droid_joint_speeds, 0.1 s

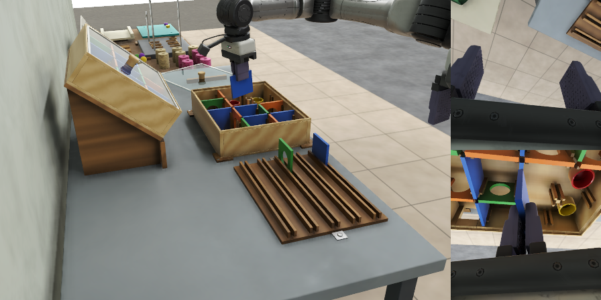R joints 112 93 -109 102 91 -98 8, 363 -589 963, -10 1 -100, 2 -100 -1, 5. L joints 104 34 -85 114 106 -97 81, 436 107 1082, 0 0 -100, 0 -100 0, 94. Torso joints 268. Base. Camera 1001 388 1330, -45 -76 -46, -85 52 -2

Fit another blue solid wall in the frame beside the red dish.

[0.03, 0.13, -0.02, -0.47, -0.02, -0.06, 0.13, 1.00, 0.02, 0.00, 0.01, -0.01, 0.03, -0.02, -0.01, 0.00, -0.015, 0.000, 0.000, 0.00]
